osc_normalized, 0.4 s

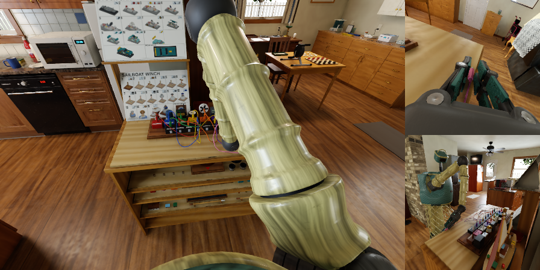R 495 -636 43, -21 -91 -36, -97 23 -1, 17. Base. Head -29 39. Camera 125 -42 620, 67 -38 -64, -49 -87 0

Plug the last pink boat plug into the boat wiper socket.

[-0.005, 0.001, -0.011, 0.001, 0.011, 0.001, 0.99, 0.000, 0.000, 0.000, 0.000, 0.000]
